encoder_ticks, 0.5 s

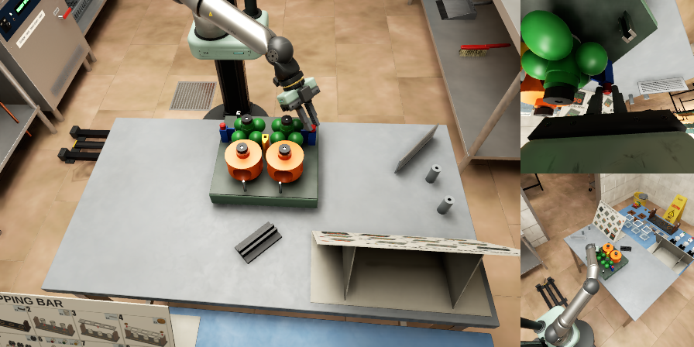R joints 1 56 60 78 -65 37 26, 657 420 137, 43 44 -79, -71 71 0, 17. Torso joints 499. Base. Camera 1367 397 912, -56 -12 -82, -10 99 -7
2059,2687,2729,2938,1305,2469,2348,17,499,0,0,2048

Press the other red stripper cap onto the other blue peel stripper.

2057,2689,2723,2939,1305,2464,2349,9,499,0,0,2048
